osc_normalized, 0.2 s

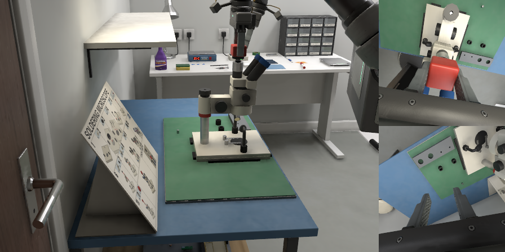R 494 -310 1103, 24 18 -95, -12 98 15, 42. L 483 -60 1128, 2 0 -100, 34 -94 0, 43. Camera 304 1162 1360, 25 -89 -37, -96 -27 -1

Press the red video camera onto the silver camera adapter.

[0.000, 0.000, 0.000, 0.000, 0.000, 0.000, 0.23, 0.001, 0.000, -0.005, 0.000, 0.000, -0.007, 0.41]
